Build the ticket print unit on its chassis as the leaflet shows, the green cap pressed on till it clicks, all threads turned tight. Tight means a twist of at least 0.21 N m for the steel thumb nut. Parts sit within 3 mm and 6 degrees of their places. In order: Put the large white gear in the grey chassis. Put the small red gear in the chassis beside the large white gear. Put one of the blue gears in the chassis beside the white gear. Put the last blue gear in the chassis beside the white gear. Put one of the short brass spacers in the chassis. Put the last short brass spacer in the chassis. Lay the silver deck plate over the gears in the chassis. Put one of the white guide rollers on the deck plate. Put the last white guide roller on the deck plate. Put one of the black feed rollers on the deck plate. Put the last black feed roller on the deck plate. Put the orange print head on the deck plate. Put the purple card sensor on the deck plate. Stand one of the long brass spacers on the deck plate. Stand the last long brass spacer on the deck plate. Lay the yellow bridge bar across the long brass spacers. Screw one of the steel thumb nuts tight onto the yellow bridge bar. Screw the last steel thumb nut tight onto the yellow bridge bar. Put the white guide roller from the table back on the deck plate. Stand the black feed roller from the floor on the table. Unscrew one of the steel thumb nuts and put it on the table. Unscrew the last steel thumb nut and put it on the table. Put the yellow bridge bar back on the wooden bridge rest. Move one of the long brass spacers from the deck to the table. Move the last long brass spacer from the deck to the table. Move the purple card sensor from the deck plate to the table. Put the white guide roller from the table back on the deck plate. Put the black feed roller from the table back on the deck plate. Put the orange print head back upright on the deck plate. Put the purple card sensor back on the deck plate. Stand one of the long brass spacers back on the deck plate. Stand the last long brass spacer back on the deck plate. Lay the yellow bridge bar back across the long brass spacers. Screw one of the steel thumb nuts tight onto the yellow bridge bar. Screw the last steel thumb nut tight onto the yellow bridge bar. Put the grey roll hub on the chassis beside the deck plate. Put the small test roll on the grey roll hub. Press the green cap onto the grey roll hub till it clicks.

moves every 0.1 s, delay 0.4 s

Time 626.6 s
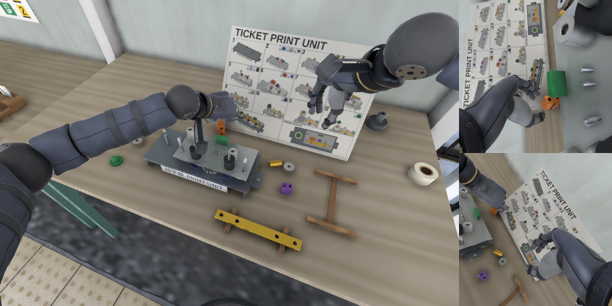C550 R549581344500600500482500598034t515522625i524571626m507571625r490540566l479540559e622533278 L491614380482580558405500470035t515478625i524428625m506429625r490460566l479461560e406578304 E500550

L499509498
hold
hold
hold
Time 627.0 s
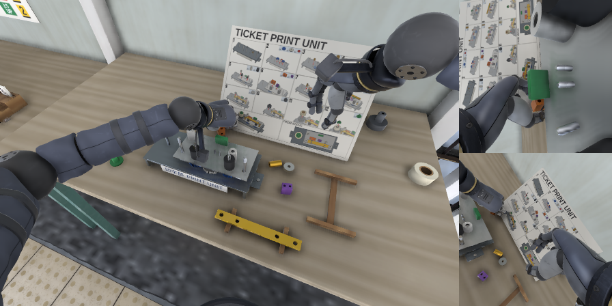C550 R549581344500600500482500598034t515522625i524571626m507571625r490540566l479540559e622533278 L491622380482579558405500470035t515478625i524428625m506429625r490460566l479461560e407582303 E500550

hold
Lt500494500i500504500m500505500
L499500499t500493500i500505500
Lt500493500i500505500m500505500
Lt500494500i500505500m500505500
Lt500495500i500505500m500506500
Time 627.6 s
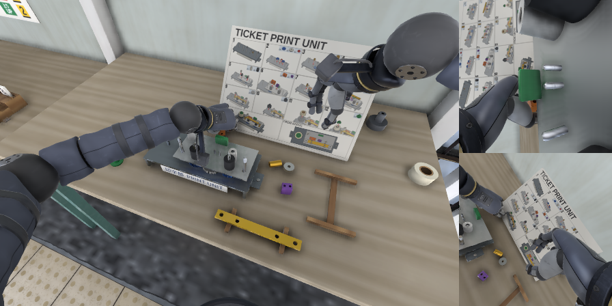C550 R549581344500600500482500598034t515522625i524571626m507571625r490540566l479540559e622533278 L491624380482579558405500470035t515478625i524428625m506429625r490460566l479461560e407583302 E500550

Lt500497500i500505500m500503500
Lt500495498i499502499m500502498
Lt501488496i499504498m500504497r500499498l500499498
Lt502481494i498506498m500507497r500500497l501500497
